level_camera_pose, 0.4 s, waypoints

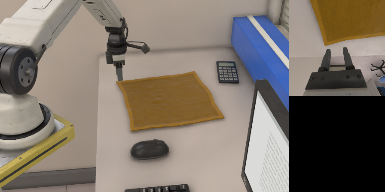R -110 695 1172, 0 100 0, 18 0 -98, 32. Camera 758, -2 56 83, 100 3 0
R473674543500600500518500402032

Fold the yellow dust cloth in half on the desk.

R471677549500600500519500402032
